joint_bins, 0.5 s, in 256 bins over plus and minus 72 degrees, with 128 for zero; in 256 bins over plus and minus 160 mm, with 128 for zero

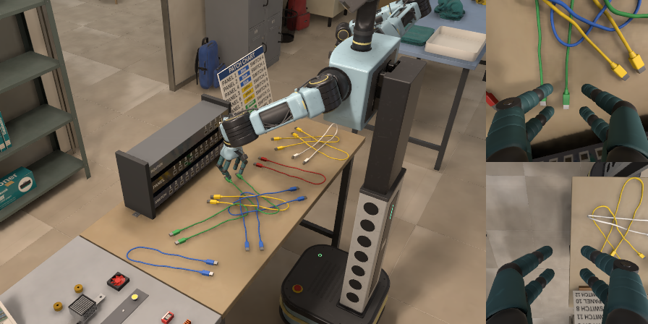R joints 42 118 -66 134 92 -62 -70, 272 -422 236, 0 0 -100, -1 100 0, 37, tips 19 -27 131, 19 27 131, -19 27 131, -19 -27 131. L joints 66 49 -102 99 68 -64 -55, 422 217 65, 0 0 -100, 36 93 0, 37, tips 19 27 131, 19 -27 131, -19 -27 131, -19 26 131. Torso joints 825. Base. Camera -419 1483 1219, 43 -69 -59, -85 -53 0

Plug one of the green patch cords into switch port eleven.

128 128 128 128 128 128 128 86 128 128 128 128 128 128 128 128 128 128 128 128 122 122 126 118 124 135 127 86 128 128 128 128 128 128 128 128 128 128 128 128 128 128 128 128
